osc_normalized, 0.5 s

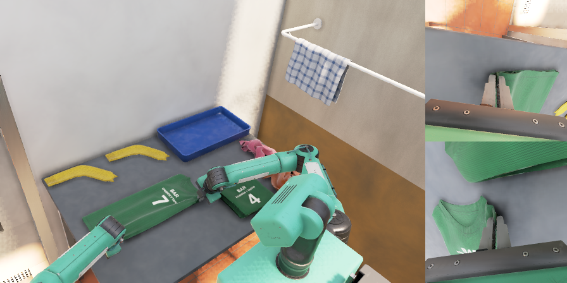R 598 -204 21, 42 -3 -91, -90 4 -42, 4. L 624 230 23, 42 -2 -91, 91 -5 42, 4. Base. Camera -117 493 1100, 55 -57 -61, -66 -74 9

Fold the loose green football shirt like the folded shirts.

[0.000, 0.000, 0.000, 0.000, 0.000, 0.000, 0.60, -0.001, 0.001, -0.006, 0.000, 0.000, 0.000, 0.60, 0.000, 0.000, 0.000]
